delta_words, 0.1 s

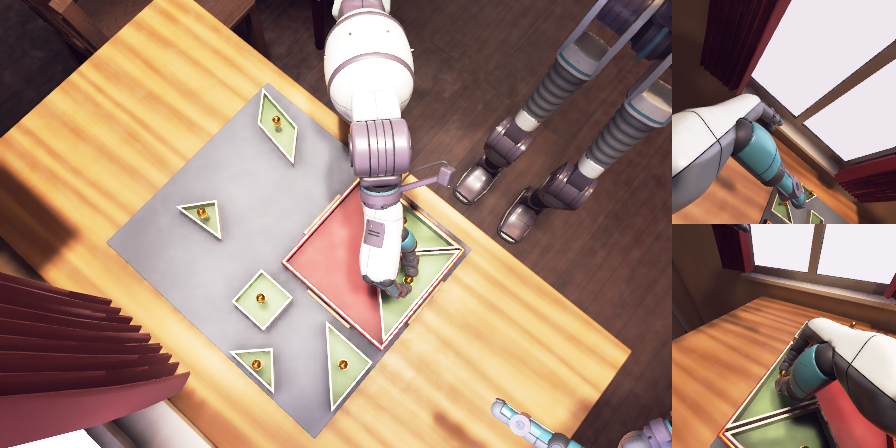R 128 905 135, 43 87 -23, -44 -2 -90, 2, tips 22 42 153, 25 74 154, 9 55 78. L 191 663 -127, -87 42 24, 14 -26 96, 119, tips 21 14 152, 30 -130 154, 6 -130 154. Camera 977, 1 97 25, 100 -1 0

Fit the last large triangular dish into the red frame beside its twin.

R right 1 down 2 close 2t504510497i501491497m500500500 L right 0i500500500m500500500
